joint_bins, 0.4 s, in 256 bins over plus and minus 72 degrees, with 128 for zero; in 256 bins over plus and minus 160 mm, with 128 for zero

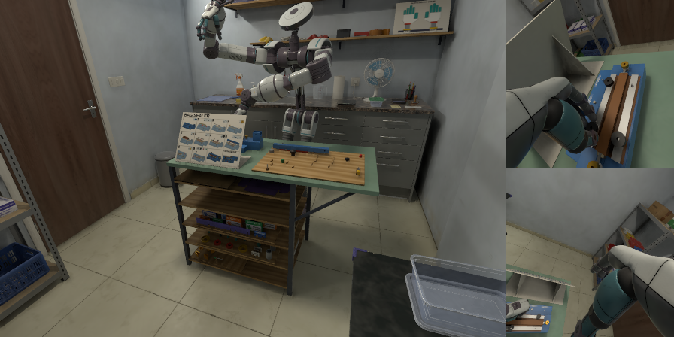R joints 113 47 -57 104 -104 106 -131, 650 -220 1495, 0 0 -100, 100 0 0, 119, tips 21 -14 152, 30 130 154, 6 130 155. L joints 96 27 -107 102 49 -56 68, 659 -59 916, -10 4 -99, -91 40 11, 18, tips 21 -39 153, 34 -77 155, 9 -77 154. Torso joints 545. Base. Camera 1834 1044 1395, -70 -58 -41, -63 78 -4

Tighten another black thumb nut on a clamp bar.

128 128 128 128 128 128 128 255 128 128 128 128 128 128 128 128 128 122 118 136 124 125 82 191 52 128 132 128 127 124 128 128 125 128 127 128 128 128
